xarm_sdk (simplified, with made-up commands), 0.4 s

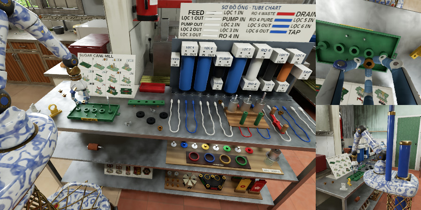R 435 -71 86, -2 -1 -100, 33 94 -2, 22, tips 0 -18 146, 18 10 146, -16 9 146. Base. Camera -310 -605 649, 80 9 -59, 11 -99 0
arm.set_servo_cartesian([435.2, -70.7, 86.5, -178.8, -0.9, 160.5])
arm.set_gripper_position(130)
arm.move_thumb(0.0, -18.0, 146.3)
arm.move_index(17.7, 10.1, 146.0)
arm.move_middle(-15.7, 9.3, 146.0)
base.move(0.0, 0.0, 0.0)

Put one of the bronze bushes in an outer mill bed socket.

arm.set_servo_cartesian([434.8, -69.5, 54.0, -178.8, -0.5, 160.6])
arm.set_gripper_position(43)
arm.move_thumb(0.0, -7.2, 141.4)
arm.move_index(5.3, 1.8, 139.1)
arm.move_middle(-3.2, 2.2, 139.3)
base.move(0.1, 0.0, 0.0)
